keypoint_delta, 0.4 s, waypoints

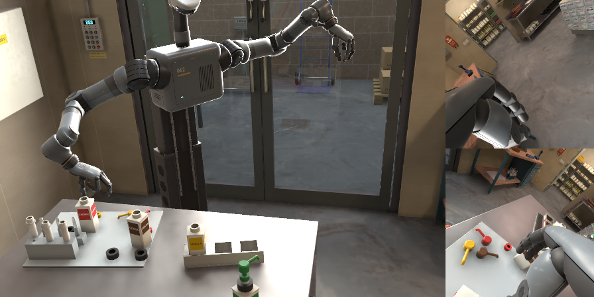R -527 845 1454, 0 100 0, 100 0 -5, 75, tips 17 1 124, 28 92 125, 6 92 125, -13 40 66. L 463 526 1893, 0 100 0, -87 0 49, 5, tips 17 -36 124, 24 -57 125, 6 -57 125, -13 -40 67. Base. Camera 1906, -3 43 90, 100 7 0

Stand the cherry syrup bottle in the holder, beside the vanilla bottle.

R440510530499500503499501500t500500500i500500500m500500500r500500500 L500500500497500502505500497t500500500i500500500m500500500r500500500 B500500500
